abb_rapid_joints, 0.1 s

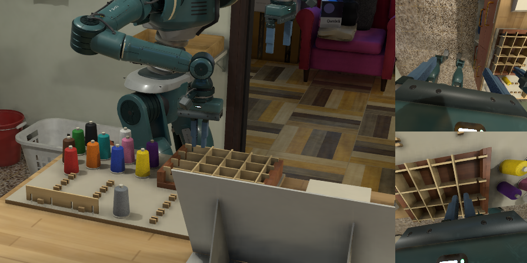R joints 15 81 -30 112 -104 79 100, 353 -420 119, 0 0 -100, -96 -29 0, 14. L joints 104 2 -89 84 -76 92 -97, 410 -75 323, 0 0 -100, 0 -100 0, 110. Torso joints 466. Base. Camera 1154 -1819 772, -47 81 -36, 86 51 3
T_ROB_R: MoveAbsJ [14.5,81.0,-29.8,111.7,-103.7,79.5,99.8], vmax, fine, tool0;
T_ROB_R: g_MoveTo 13.6;
T_ROB_L: MoveAbsJ [103.9,1.9,-89.4,84.0,-76.3,92.5,-97.4], vmax, fine, tool0;
T_ROB_L: g_MoveTo 110.0;
Set_torso [466.0];
Set_base [0.0,0.0,0.0];

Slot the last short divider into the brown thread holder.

T_ROB_R: MoveAbsJ [9.5,92.9,-30.5,111.8,-95.2,69.6,85.6], vmax, fine, tool0;
T_ROB_R: g_MoveTo 28.2;
Set_base [0.0,-0.1,0.0];
